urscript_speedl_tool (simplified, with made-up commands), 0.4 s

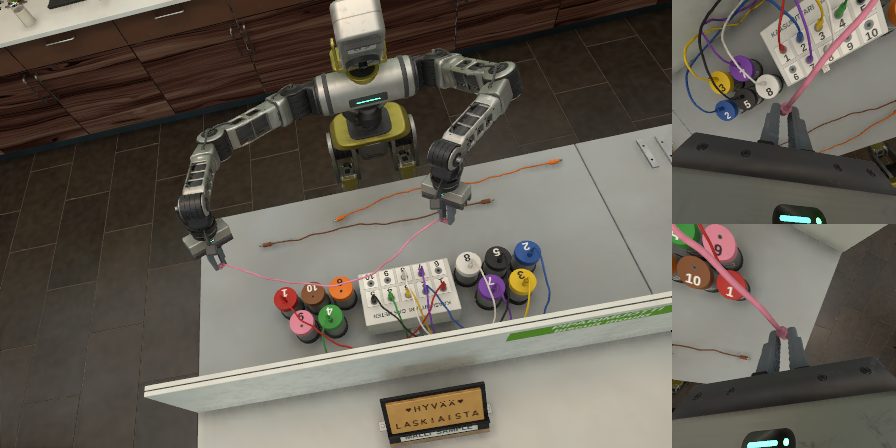R -498 1049 505, -6 96 -27, -76 -22 -61, 12. L 112 1051 588, 4 97 -24, -82 17 55, 12. Base. Camera 1351, -15 86 49, 99 17 0

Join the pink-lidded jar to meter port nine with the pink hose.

right: speedl(in_tool([0.261, 0.005, 0.029, 0.13, 0.59, 0.72]), a=5)
right: rq_move(254)
left: speedl(in_tool([0.134, -0.175, 0.030, -0.11, 0.61, -0.57]), a=5)
left: rq_move(254)
set_base([0.000, 0.000, 0.000])
